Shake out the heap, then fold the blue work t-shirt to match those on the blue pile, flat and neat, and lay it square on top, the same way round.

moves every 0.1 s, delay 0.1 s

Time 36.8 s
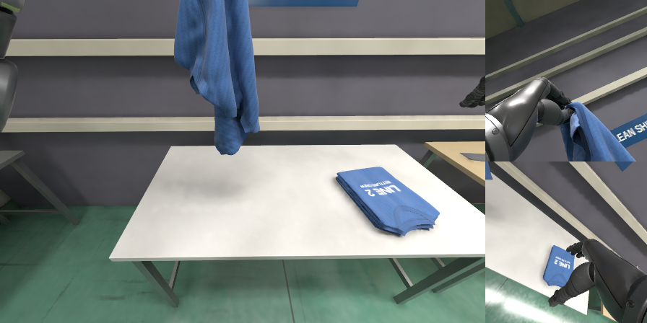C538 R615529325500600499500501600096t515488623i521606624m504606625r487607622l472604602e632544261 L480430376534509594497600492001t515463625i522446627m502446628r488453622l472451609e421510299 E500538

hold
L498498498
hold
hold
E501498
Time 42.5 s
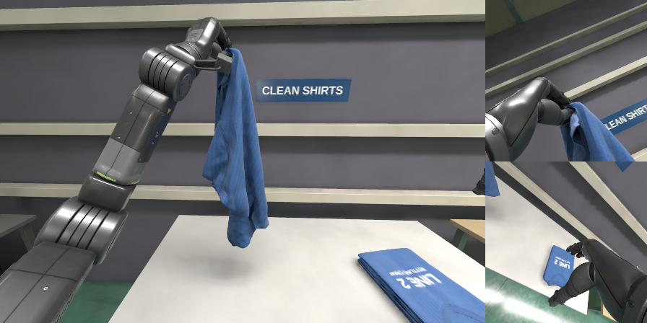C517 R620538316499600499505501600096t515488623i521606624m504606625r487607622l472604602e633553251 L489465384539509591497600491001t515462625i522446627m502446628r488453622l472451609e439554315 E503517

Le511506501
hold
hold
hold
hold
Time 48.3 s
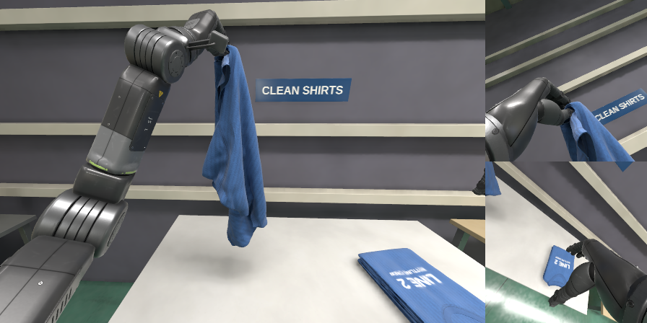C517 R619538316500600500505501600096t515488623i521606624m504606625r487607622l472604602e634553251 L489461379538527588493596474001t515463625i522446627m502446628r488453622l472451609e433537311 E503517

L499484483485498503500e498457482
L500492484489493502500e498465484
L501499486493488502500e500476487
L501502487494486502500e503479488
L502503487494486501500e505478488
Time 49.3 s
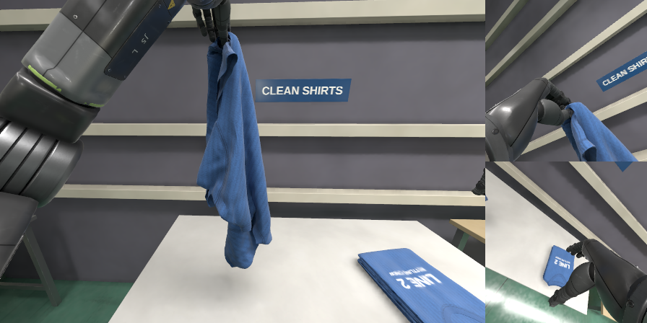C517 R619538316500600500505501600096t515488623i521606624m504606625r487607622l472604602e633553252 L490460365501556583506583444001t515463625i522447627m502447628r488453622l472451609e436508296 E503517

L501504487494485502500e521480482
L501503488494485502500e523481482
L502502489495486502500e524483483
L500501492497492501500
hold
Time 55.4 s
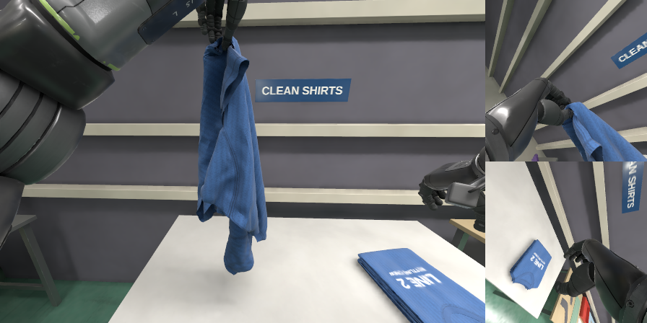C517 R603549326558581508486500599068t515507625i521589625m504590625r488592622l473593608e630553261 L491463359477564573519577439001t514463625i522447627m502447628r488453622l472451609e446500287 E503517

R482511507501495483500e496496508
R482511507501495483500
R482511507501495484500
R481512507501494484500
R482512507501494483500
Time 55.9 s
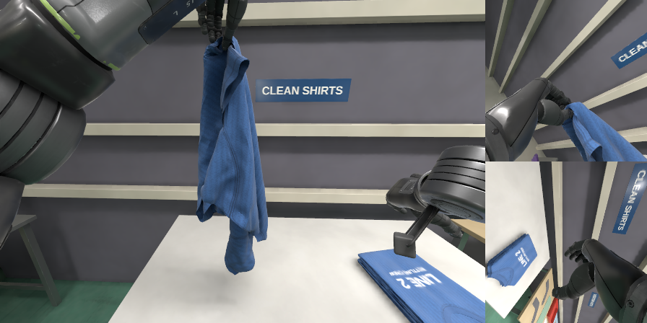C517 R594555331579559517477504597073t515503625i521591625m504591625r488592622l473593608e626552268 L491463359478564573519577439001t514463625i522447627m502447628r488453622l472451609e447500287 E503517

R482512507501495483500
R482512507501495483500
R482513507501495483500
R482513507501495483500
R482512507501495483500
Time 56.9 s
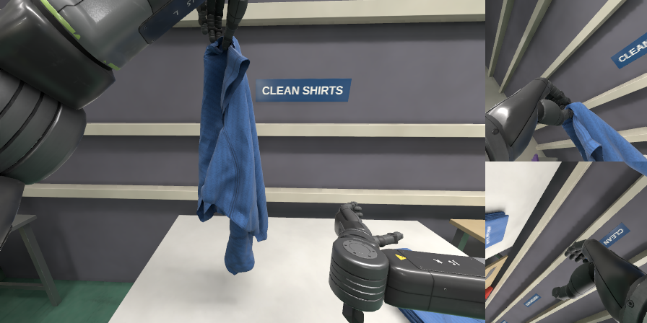C517 R577568341594500535466519592073t515503625i521591625m504591625r488592622l473593608e614556285 L491463359478564573519577439001t514463625i522447627m502447628r488453622l472451609e447500287 E503517

R484512507501495483500e489506512
R483512507501495483500e489509512
R479511505501495484500e487517512
R473510502501495485500e485544511
R464507497501496487500e479573508
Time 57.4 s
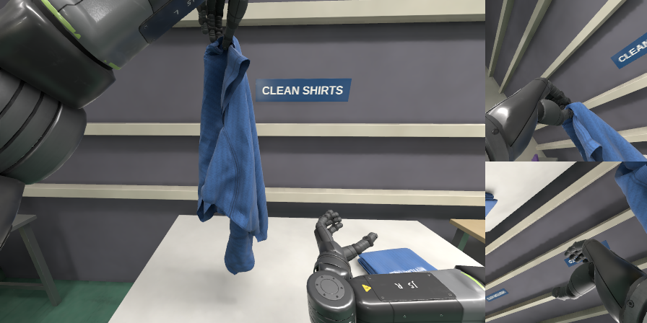C517 R566573345585471543464528589073t515503625i521591625m504591625r488592622l473593608e607567292 L491463359478564573519577439001t514463625i522447627m502447628r488453622l472451609e447500287 E503517

R458506491501497489500e468579506
R454504488501498490500e461563506
R452504488501497489500e458545506
R450504488501497489500e457538504
R450504489501497489500e456537500
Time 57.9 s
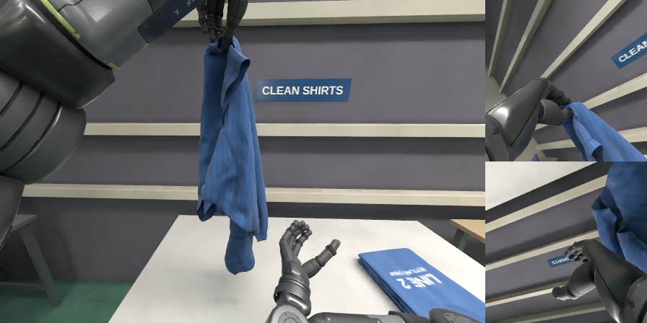C517 R542576340576455547466534587073t515503625i521591625m504591625r488592622l473593608e587598295 L491463359478564573519577439001t514463625i522447627m502447628r488453622l472451609e447500287 E503517

R451504489501497489500e456535495
R452504489501497490500e457533491
R452504488501497490500e457532487
R452504488501497490500e458531483
R452504489501496489500e459528479
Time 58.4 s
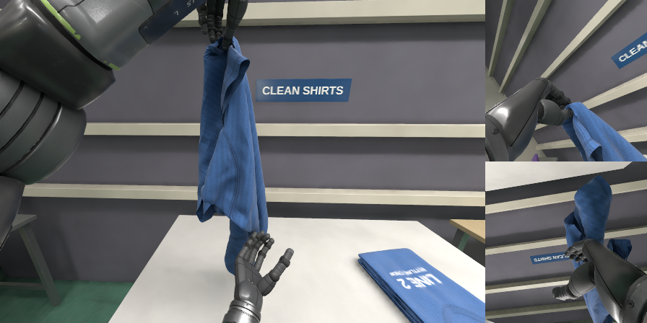C517 R515578334563441550468539586073t515503625i521591625m504591625r488592622l473593608e562616289 L491463359478564573519577439001t514463625i522447627m502447628r488453622l472451609e447500287 E503517

R453504489501496489500e463519482
R453505489501497490500e466504494
R453504489500497490500e468495502
R453504489500497490500
R456504490501497490500
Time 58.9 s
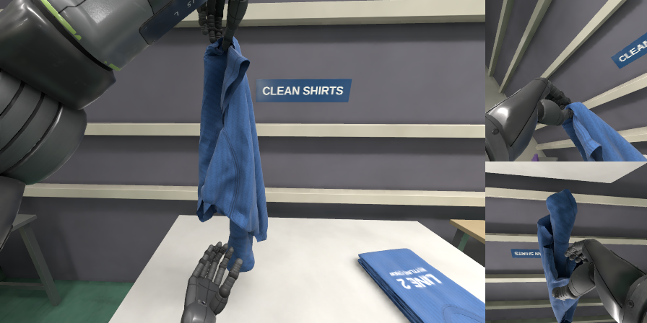C517 R488581329548430553472544585073t515503625i521591625m504591625r488592622l473593608e543619285 L491463359478564573519577439001t514463625i522447627m502447628r488453622l472451609e448500287 E503517

R473502493501497494500
R491499496
hold
hold
hold
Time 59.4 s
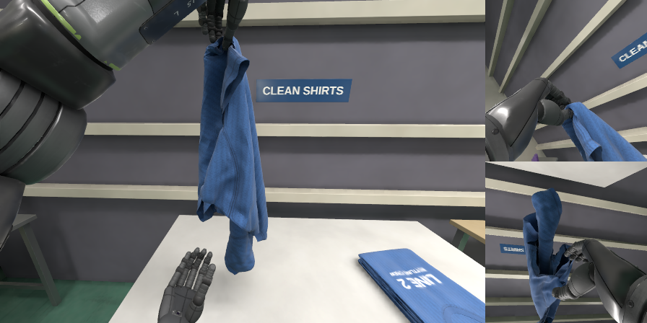C517 R481581328543427553472545585073t515503625i521591625m504591625r488592622l473593608e538619285 L491463359478564573519577439001t514463625i522447627m502447628r488453622l472451609e448500287 E503517

hold
hold
R502498498
hold
hold
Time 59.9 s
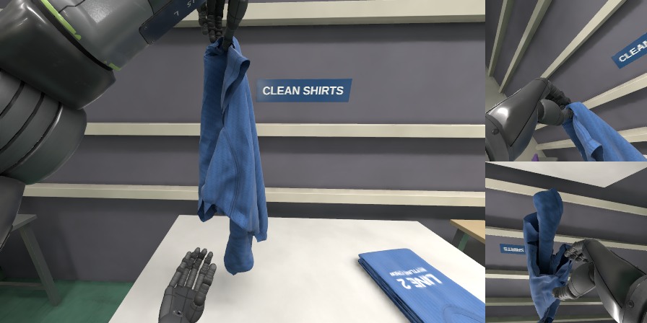C517 R481581327542427553472545585073t515503625i521591625m504591625r488592622l473593608e539619285 L491463359478564573519577439001t514463625i522447627m502447628r488453622l472451609e448500287 E503517

hold
hold
hold
hold
hold
hold
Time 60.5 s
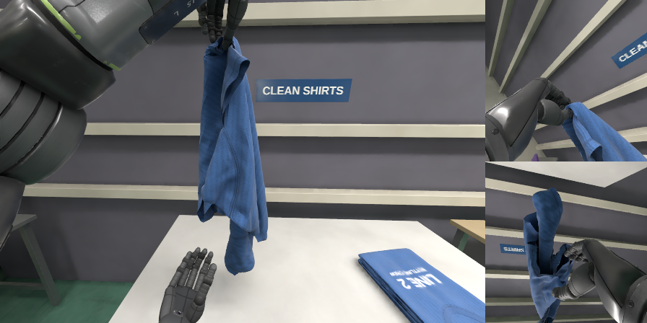C517 R481581327543427553472545585073t515503625i521591625m504591625r488592622l473593608e539619285 L491463359478564573519577439001t514463625i522447627m502447628r488453622l472451609e448500287 E503517

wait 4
R504493505501501499500
R507486512502502498500
R509484515503502498500
R510485514503502499500
R509484514504502499500e507489512
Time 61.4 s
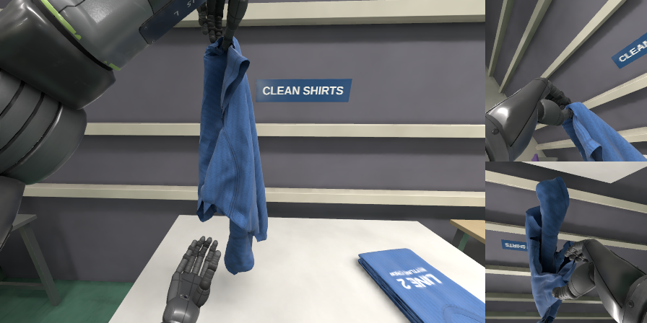C517 R485575333542424549475542587073t515503625i521591625m504591625r488592622l473593608e541616288 L491463359478564573519577439001t515463625i522447627m502447628r488453622l472451609e448500287 E503517

R509484513503502498500e508483516
R509483512502501499500e509480517
R509482510502500500500e509483514
R509482510501500500500e509483514
R509482509e509481514
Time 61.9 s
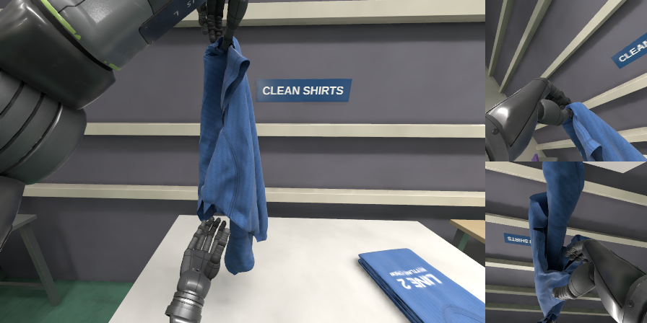C517 R489566340542421545478539589073t515503625i521591625m504591625r488592622l473593608e546606296 L491463359478564573519577439001t515463625i522447627m502447628r488453622l472451609e448500287 E503517

R510481509e509482512
R510481509e509481511
R510481509e509479511
R509482508e508483509
R505489504
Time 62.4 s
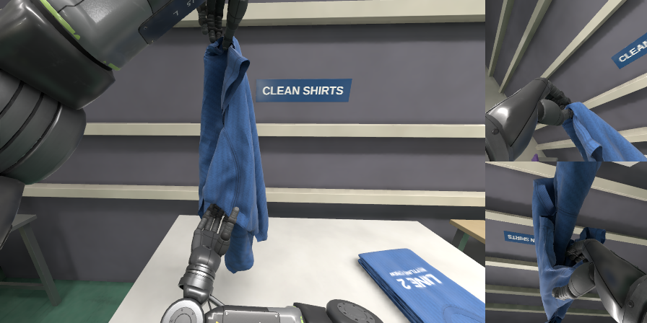C517 R494557346542421545478539589073t515503625i521591625m504591625r488592622l473593608e551596302 L491463359478564573519577439001t515463625i522447627m502447628r488453622l472451609e447500287 E503517

hold
R501498499
hold
hold
hold
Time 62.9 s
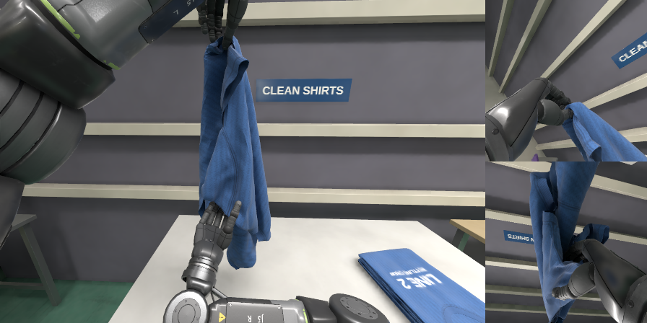C517 R494555346542421545478539589073t515503625i521591625m504591625r488592622l473593608e551596303 L491463359478564573519577439001t515463625i522447627m502447628r488453622l472451609e448500287 E503517

hold
hold
hold
hold
hold
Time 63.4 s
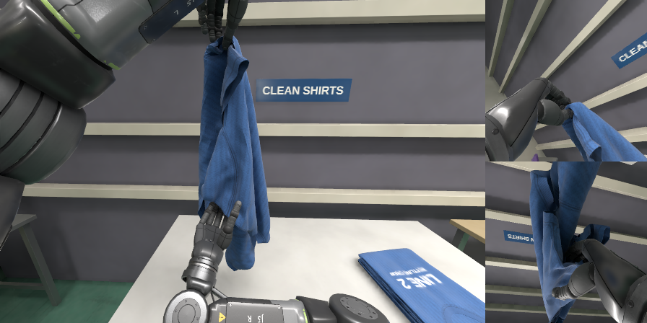C517 R494555346542421545478539589073t515503625i521591625m504591625r488592622l473593608e551596303 L491463359478564573519577439001t515463625i522447627m502447628r488453622l472451609e448500287 E503517

hold
hold
hold
hold
hold
hold
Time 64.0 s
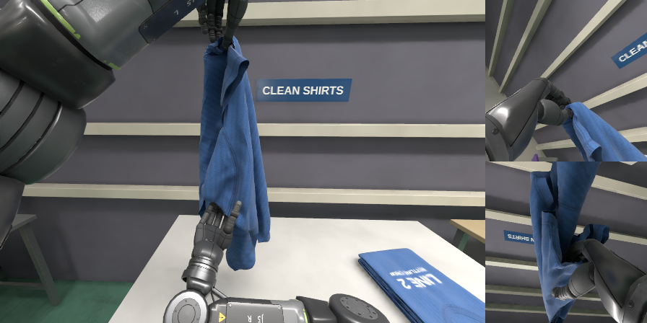C517 R494555346542421545478539589073t515503625i521591625m504591625r488592622l473593608e551596303 L491463359478564573519577439001t515463625i522447627m502447628r488453622l472451609e448500287 E503517

hold
hold
hold
hold
hold
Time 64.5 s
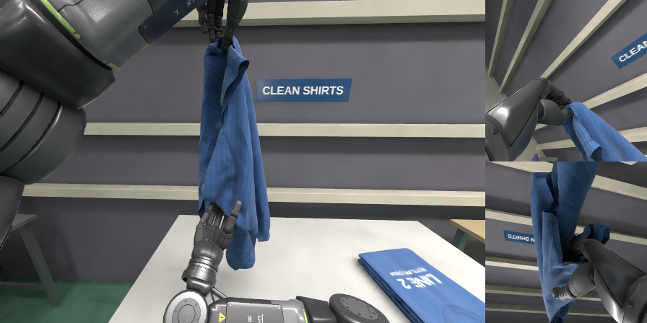C517 R494555346542421545478539589073t515503625i521591625m504591625r488592622l473593608e551596303 L491463359478564573519577439001t515463625i522447627m502447628r488453622l472451609e448500287 E503517

hold
hold
Ri500496501m500498500r500499500l500499501
Rt500503500i500493501m500495500r500495500l500496501
R501498500i500494500m500495500l500496501e501495502
Rm500495500r500495500l500493501e501493503
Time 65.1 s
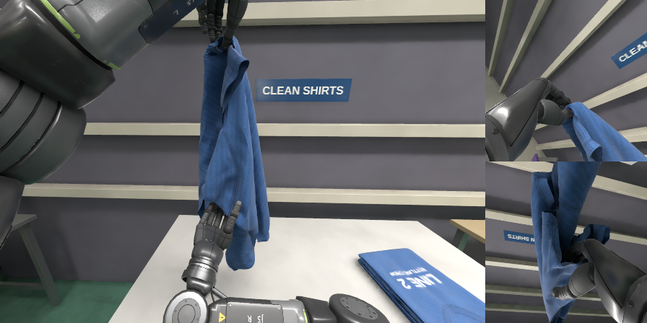C517 R494555347542421545477539589066t515505625i521585626m504586625r488588622l473589609e551595303 L491463359478564573519577439001t515463625i522447627m502447628r488453622l472451609e448500287 E503517

R501497500t500503500i500496500m500495500r500495500e501491504
Ri500495500m500495500r500495500l500496500e501491504
R501498499t500503500i500495500m500495500r500495500l500497500
R501497499t500503500i500495500m500495500r500495500l500497500
Rt500504500i500495500m500495500r500495500l500497500
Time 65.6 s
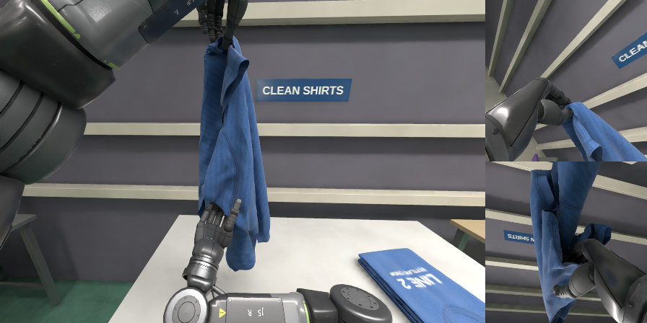C517 R495555347542421545478539589055t515509625i521578625m504579625r488580622l473581610e552592304 L491463359478564573519577439001t515463625i522447627m502447628r488453622l472451609e448500287 E503517

Ri500495500m500495500r500495500l500497500
Rt500504500i500495500m500495500r500495500l500497500
Rt500504500i500495500m500495500r500495500l500497500
Rt500505500i500495500m500495500r500495500l500497500
Rt500505500i500495500m500495500r500495500l500497500
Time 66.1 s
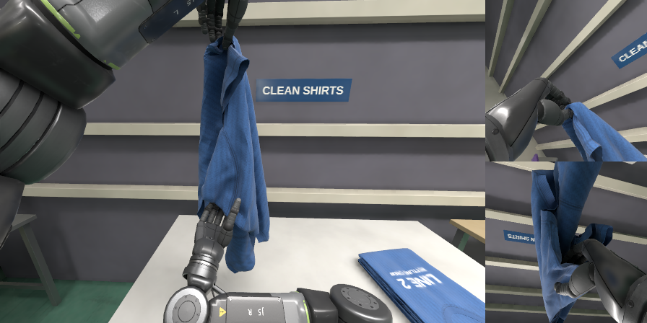C517 R495554347542421545478539589041t515515625i521570625m504571625r488572622l473576610e552592304 L491463359478564573519577439001t515463625i522447627m502447628r488453622l472451609e448500287 E503517

Rt500505500i500495500m500495500r500495500l500497500
Rt500506500i500495500m500495500r500495500l500497500
Rt500506500i500495500m500495500r500495500l500496500
Rt500506500i500495500m500495500r500495500l500496500
Rt500506500i500495500m500495500r500495500l500496500
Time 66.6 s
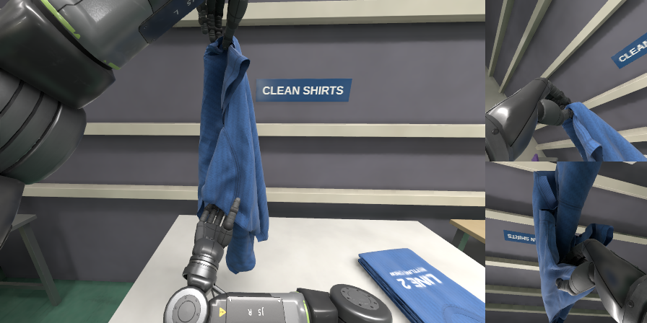C517 R495554347542421545478539589024t515523625i521562626m504563625r488564622l473571610e552592304 L491463359478564573519577439001t515463625i522447627m502447628r488453622l472451609e448500287 E503517

Rt500506500i500495500m500495500r500495500l500495500
Rt500507500i500494500m500495500r500495500l500495500
Rt500506500i500494500m500495500r500495500l500495500
Rt500506500i500494500m500495500r500495500l500494500
Rt500506500i500494500m500494500r500495500l500494500
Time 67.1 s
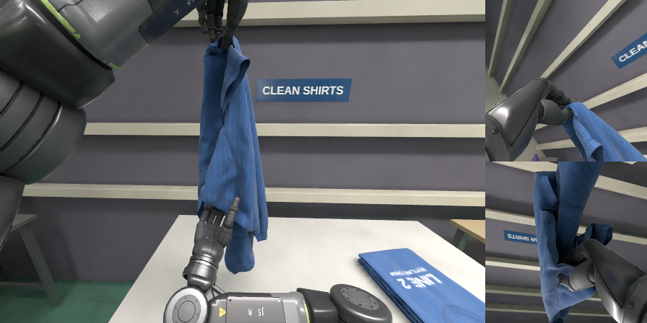C517 R495554347542421545478539589007t516533625i521554626m504555626r488556622l472563610e552592304 L491463359478564573519577439001t515463625i522447627m502447628r488453622l472451609e448500287 E503517

Rt499506500i500494499m500494500r500494500l500494500
Rt499507499i500494498m500494499r500494500l500494500
Rt500507499r500494500l500494500
Rt500508500l500494500
Rt502517494i499492497m500496498l500494499
